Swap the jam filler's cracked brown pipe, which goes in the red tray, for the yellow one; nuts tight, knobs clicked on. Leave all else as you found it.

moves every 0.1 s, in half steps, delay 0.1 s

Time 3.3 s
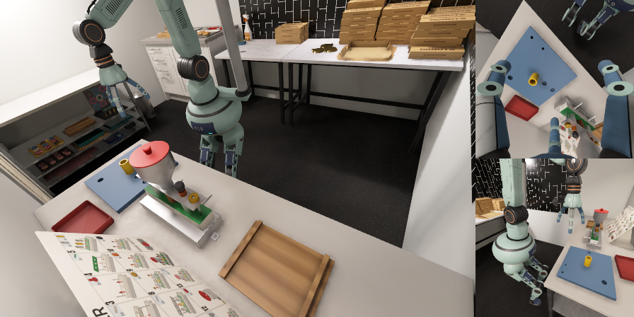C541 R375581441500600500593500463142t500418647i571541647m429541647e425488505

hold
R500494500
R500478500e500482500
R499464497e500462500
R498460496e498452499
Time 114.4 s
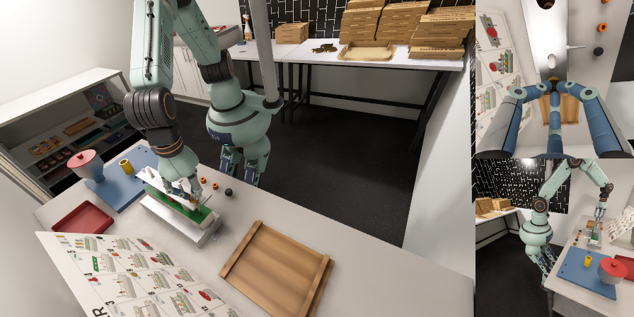C541 R451605338500600500590500543009t500486647i510506646m491507646e454501414

R500512500500378500500m499504502
R500510500502386501500i503501502m498503502
R500498500502426501500m497503502
R500488500t500503499i504501502m496503502
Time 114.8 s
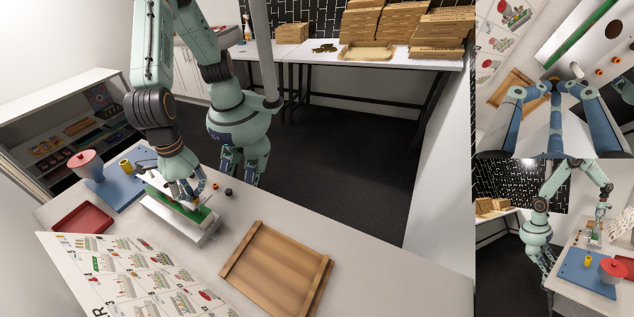C541 R451605338500600500530500596009t500486647i511506647m492508647e454501414

R499488502t500501500i502500501m497501501
Ri499500499m499498499
Rt500499501m500497499
R501500498i498500499m500497499
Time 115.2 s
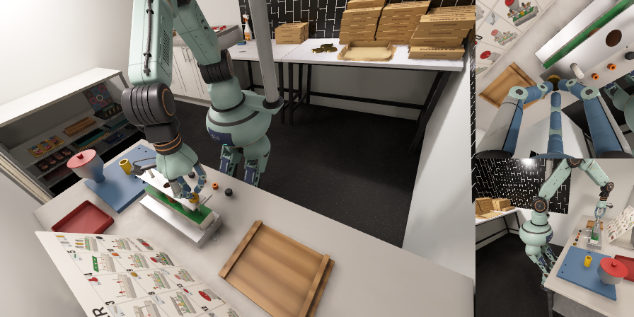C541 R451604339500600500525500597011t500488646i513507648m489509648e454501415

R501500498500508500500t500499500i499500499
R500500500500548500500
R500500500500592500500
R498500499500616500500
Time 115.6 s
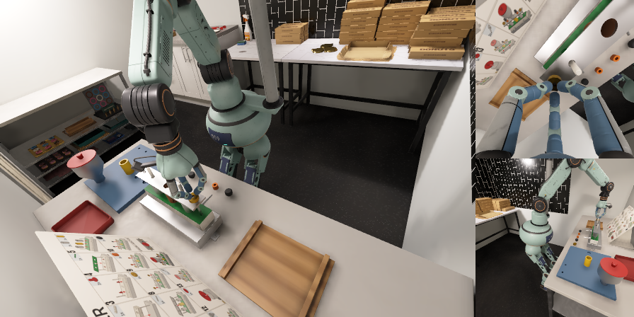C541 R451603338500600500548500588010t500487647i511507646m488506647e454501415

R498500499500620500500
R500500500500620500500
R500500500500620500500
R500500500500620500500
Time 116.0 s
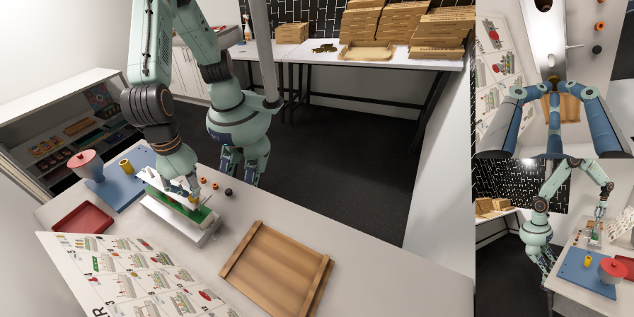C541 R451603338500600500598500518010t500487647i511507646m488506647e454501415

R500500500500622500500
R500502500500622500500
R500502500500618500500
R500500500500618500500
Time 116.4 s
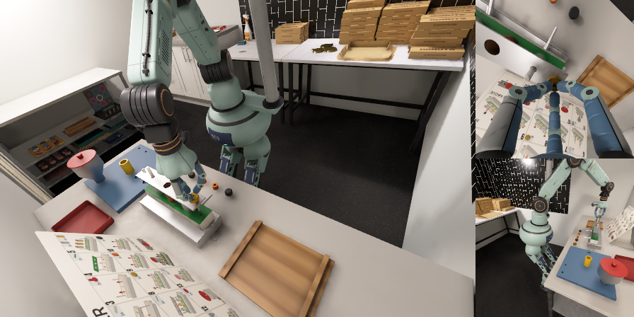C541 R451604338500600500575500434010t500487647i511507646m488506647e454501415

R500500500500620500500
R500500500500620500500
R500500500500618500500
R500500500500620500500
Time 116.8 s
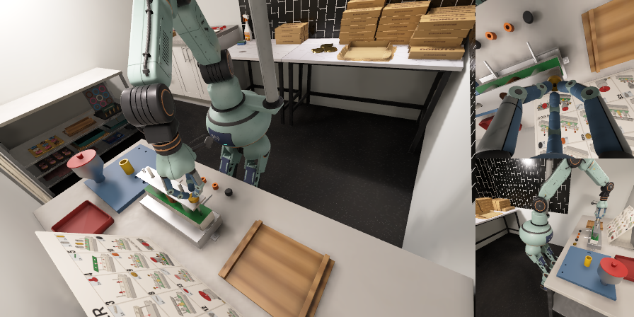C541 R450604338500600500495500400010t500487647i511507646m488506647e454501415

R500500500500620500500
R500500500500620500500
R500500500500620500500
R500500500500620500500
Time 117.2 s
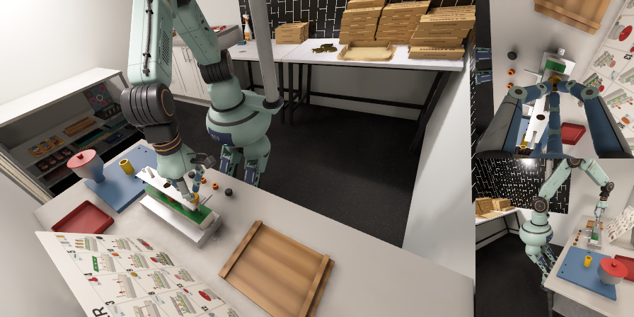C541 R450603338500600500419500442010t500487647i511507646m488506647e454501415

R500500500500620500500
R500500500500618500500
R500502500500610500500
R500514500500570500500
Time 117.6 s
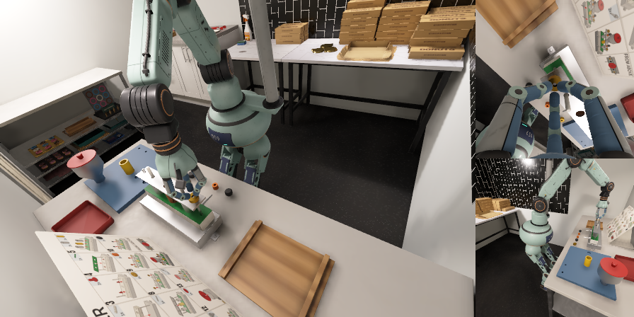C541 R451603338500600500404500527010t500487647i511507646m488506647e454501415

R499524502500516500500
R500516500500454500500
R500512500500404500500
R501512498500382500500
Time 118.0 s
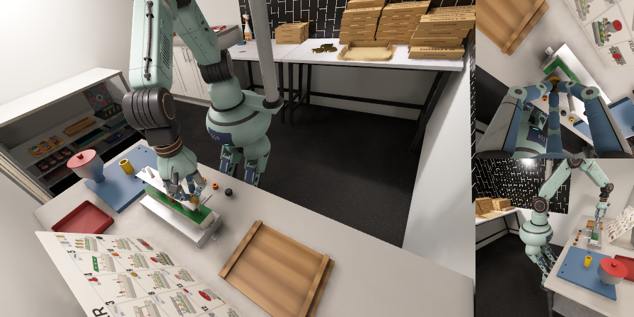C541 R450605339500600500403500524010t500487647i511507646m488505646e454502414

R501510498500378500500m501503501
R501510498500378500500i501499501
R504510498501376498500
R504510498501378498500m501504501
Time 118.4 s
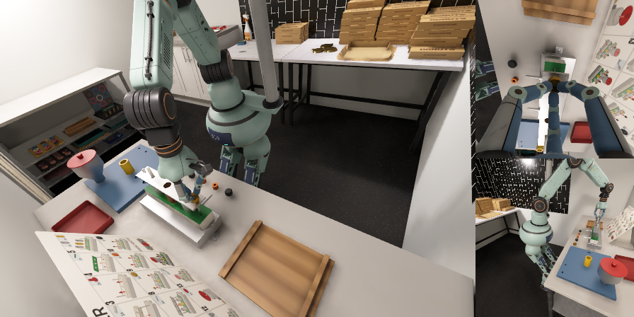C541 R450605338499600500421499439010t500487647i511507646m488505646e454501414

R503512499501378498500
R503512499501378498500i501499501m502504501
R503512499501376498500
R503510499502378501500i502499502
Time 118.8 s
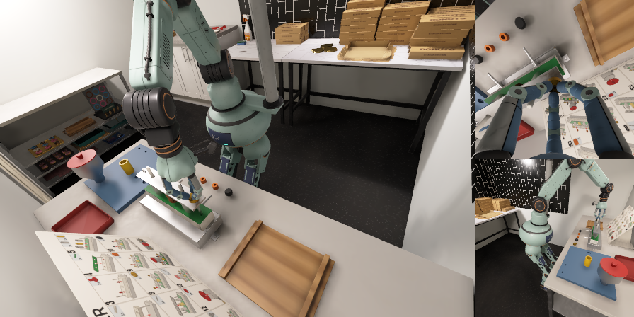C541 R450605338500600499499499400010t500487647i510506646m488505646e454501414

R503510502502378501500m502505502
R503512502503380499500t500501500
R502512501503378499500i503500502
R502512501501378498500i504500502
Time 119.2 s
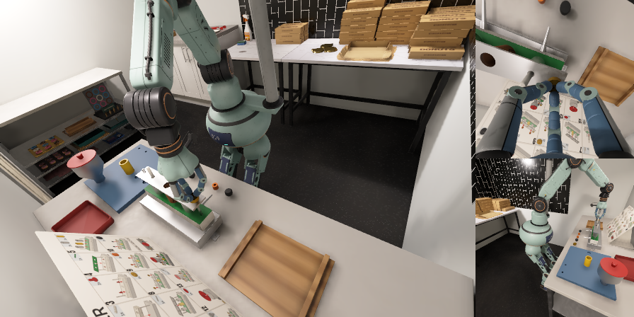C541 R451605338500600500578500437009t500486647i510506646m489505647e454501414

R502512501500378500500m501505501
R501512503502378501500t500502499
R501512503502376501500m500506501
R501512503502378501500i505501501
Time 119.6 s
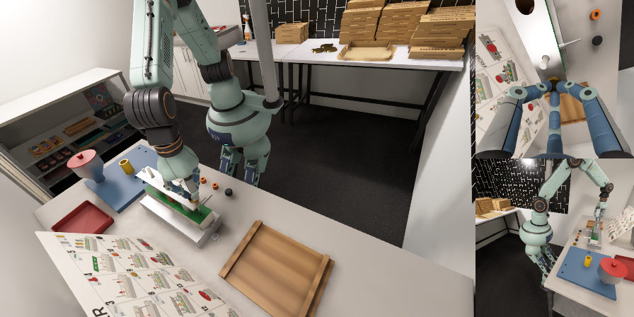C541 R451605338500600500598500521009t500486647i510506647m490506647e454501414

R499512502500378500500
R500512500500378500500t500502499i505501502
R499508502502384501500t500502499m498505502
R499498502502426501500t500502499
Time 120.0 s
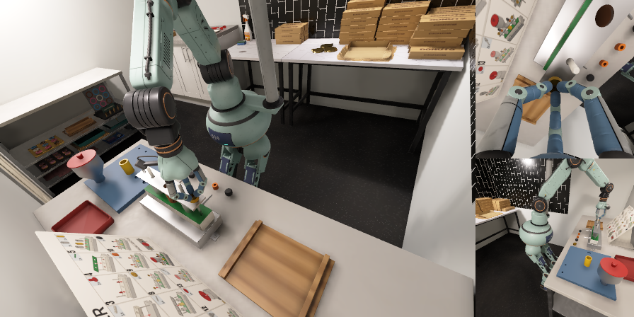C541 R451605338500600499545501589009t500487647i511507646m491507646e454501414

R499488502500480500500i505500502
R500486500500544500500m497503501
R500492500500592500500t500499500i499500499m499497499
R500500500500614500500t500499501i497500499m500496499
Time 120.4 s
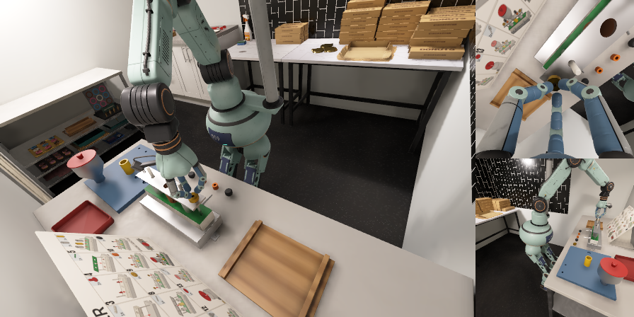C541 R451603338500600500548500588013t500488646i515507648m488511648e454501415

R500502500500620500500m501496499
R500500500500620500500i498500499
R500500500500620500500
R500500500500620500500
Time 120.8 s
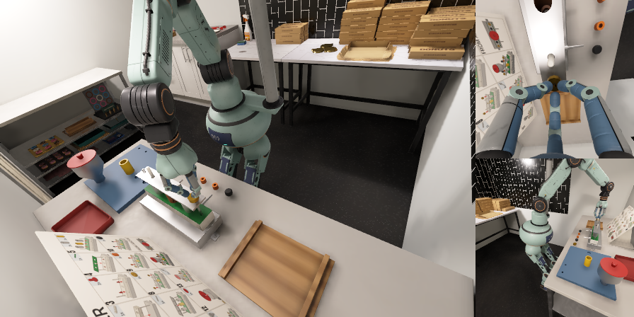C541 R451603338500600500598500518010t500487647i512507647m489507647e454501415

R500500500500620500500
R500500500500622500500
R500500500500622500500
R500500500500620500500
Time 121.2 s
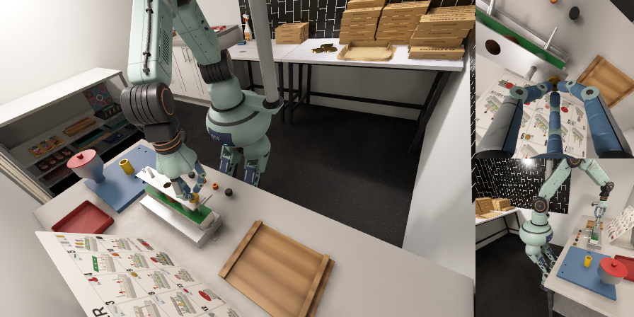C541 R451603338500600500574500433010t500487647i512507646m489507647e454500415

R500500500500616500500
R500500500500618500500
R500500500500620500500
R500502500500620500500
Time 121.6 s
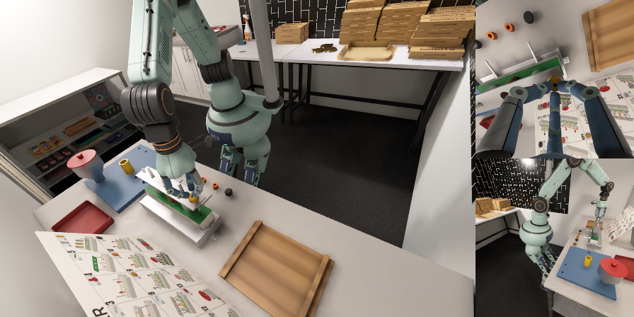C541 R451603338500600500494500400010t500487647i512507646m489507647e454501415

R500502500500620500500
R500500500500618500500
R500500500500620500500
R500500500500620500500
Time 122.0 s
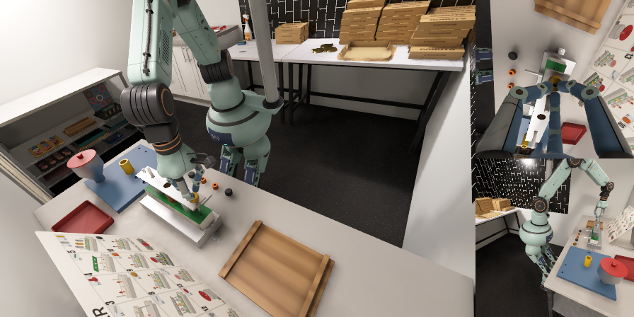C541 R451603338500600500425500433010t500487647i512507646m489507647e454501415

R500500500500622500500
R500500500499618502500
R500500500499610502500
R500500500500568500500
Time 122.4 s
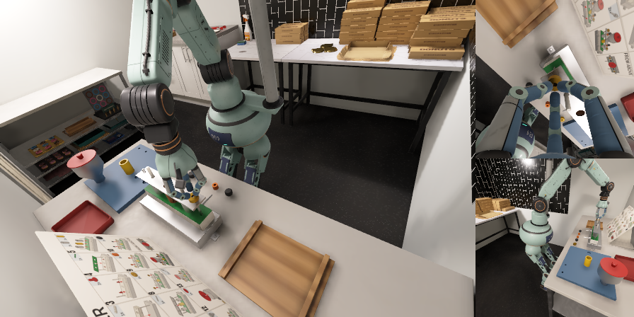C541 R451603338500600500404500528010t500487647i512507646m489507647e454501415

R500500500500524500500
hold
hold
R500512500
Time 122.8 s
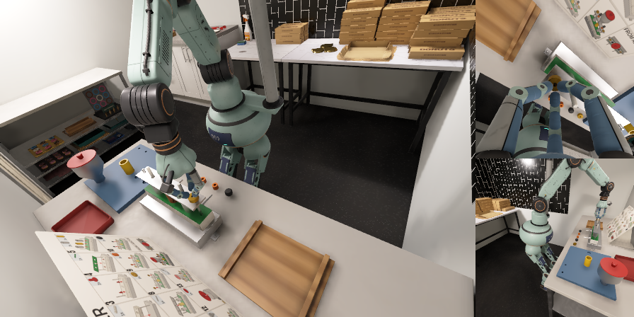C541 R451603338500600500412500547010t500487647i512507646m489507647e454501415

R500524500500490500500
R500520500500450500500
R500512500500406500500t500499500
R500512500500384500500
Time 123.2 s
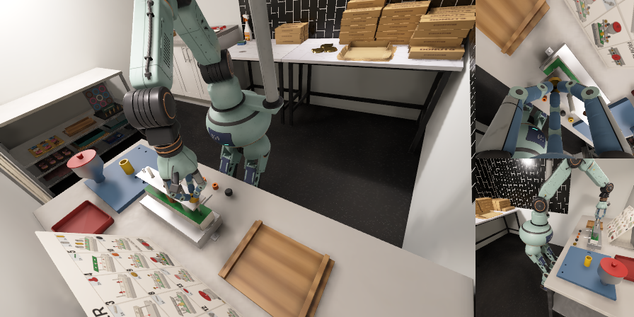C541 R451605338500600500403500523010t500488646i511507646m489507646e454501414

R500512500500378500500
R500512500502378501500
R501512498503378499500t500499501i500500501
R501512498501380498500
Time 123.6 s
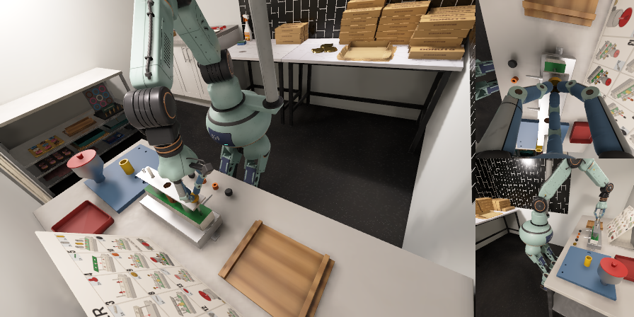C541 R451605338500600500422499438010t500488646i511507646m488506646e454501414

R500512500500380500500t500498501i500499501m501500501
R502512501500380500500
R503512499503380499500m501501501
R502512501503380499500i501500501
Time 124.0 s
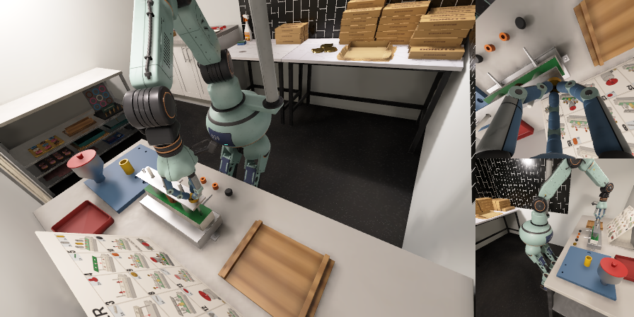C541 R451605338500600499499499400009t500487646i510506646m488505647e454501414

R502512501500378500500
R502512501500378500500t500499501
R502512501502378501500i502500501m502503501
R502512501503376499500i502501501
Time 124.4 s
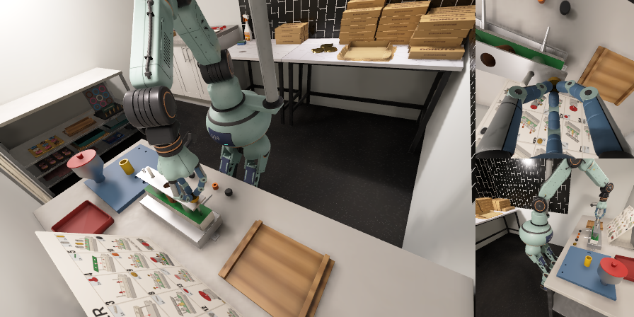C541 R451605338500600499578500437009t500487647i510506647m488505647e454501414

R502512501503378499500
R501512503502380501500
R501512503500380500500m501504501
R501512503503380499500
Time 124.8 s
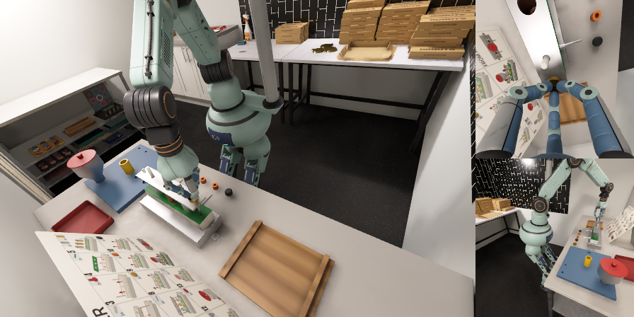C541 R451605338500600499599500512009t500487647i511506647m489505647e454501414

R500512500503378499500
R500512500502378501500i502502501m501505500
R501510503500386500500
R501500503501428498500
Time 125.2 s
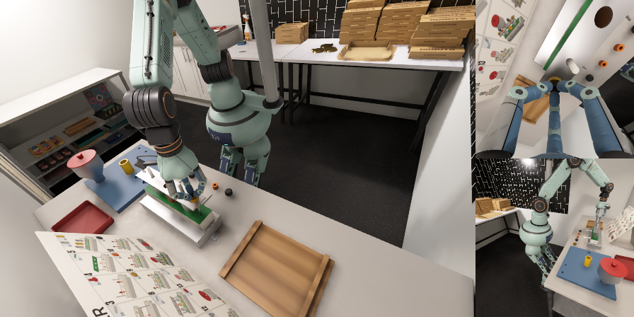C541 R451605338500600500544501590009t500487647i511506647m490506646e454501414

R500488500503482499500
R501488498500544500500i501501500m499499500
R500494500499594502500t500500499i499499499m499497500
R497498501500614500500t500501499m499497500
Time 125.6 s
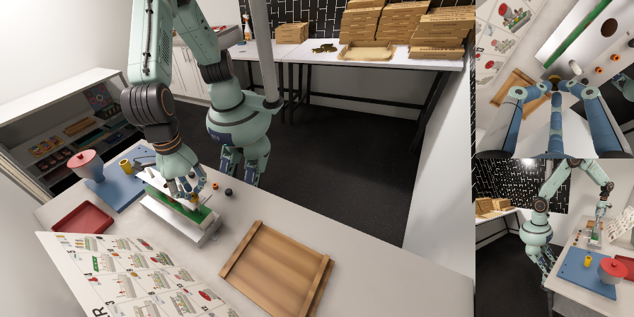C541 R451603338500600500547500588012t500486647i512507647m490509647e454501415

R500500500500620500500
R500500500500620500500
R500500500500618500500
R500500500500620500500
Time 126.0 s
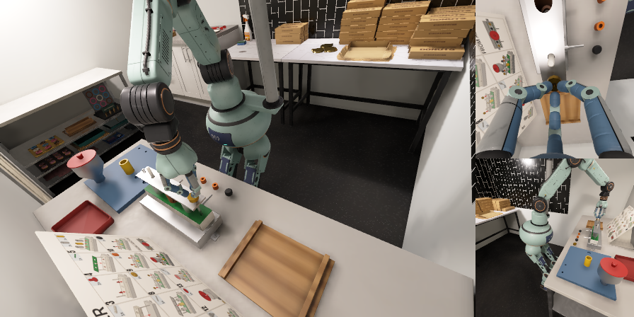C541 R450603338500600500598500518010t500487646i512506647m489507647e454500415

R500500500500620500500
R500500500500620500500
R500500500500618500500
R500500500500622500500
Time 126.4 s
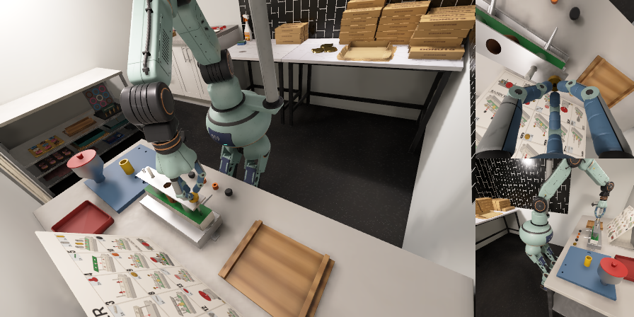C541 R450603338500600500575500434010t500487646i512506647m489507647e454500415

R500500500500620500500
R500500500500620500500
R500500500500620500500
R500502500500620500500
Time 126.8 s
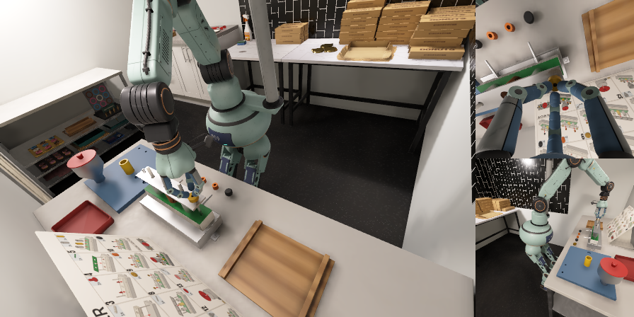C541 R450603338500600500495500400010t500487646i512506647m489507647e454500415

R500502500500620500500
R500500500500620500500
R500500500500620500500
R500500500500620500500
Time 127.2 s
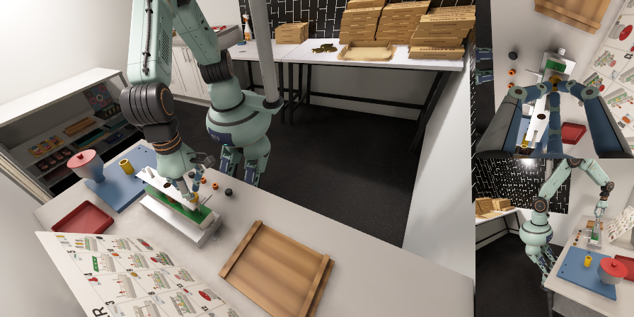C541 R451603338500600500419500441010t500487646i512506647m489507647e454501415

R500500500499622502500
R500500500499620502500
R500502500500610500500
R500512500500570500500
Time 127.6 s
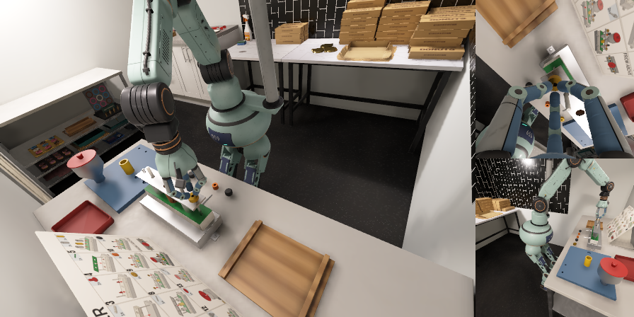C541 R451603338500600500404500527010t500487646i512506647m489507647e454501415

R500522500500518500500
R500518500500454500500
R500512500500404500500
R500512500500384500500
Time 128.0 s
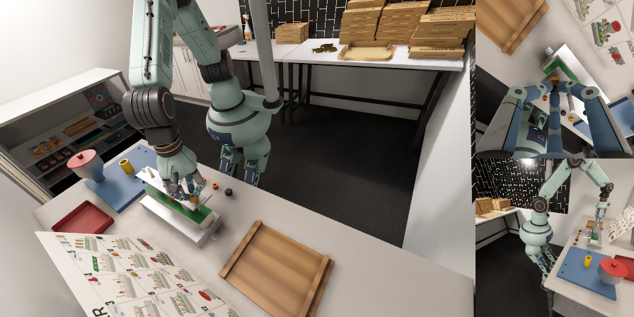C541 R450605338500600500403500524010t500487646i511507646m489506646e454501414

R500512500500378500500t500500501
R500512500501378498500
R500512500503378499500i500500501
R501512498502380501500t500499501
